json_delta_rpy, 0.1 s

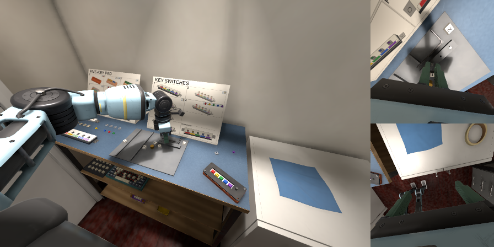R 415 -378 201, 0 0 -100, 0 -100 0, 110. L 586 258 40, 0 0 -100, -86 -51 0, 12. Base. Camera 195 28 470, 76 25 -60, 32 -95 0

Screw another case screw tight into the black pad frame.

{"left": {"position": {"x": -0.1, "y": 0.2, "z": -0.8}, "rotation": {"roll": 0.0, "pitch": 0.0, "yaw": 3.8}}}
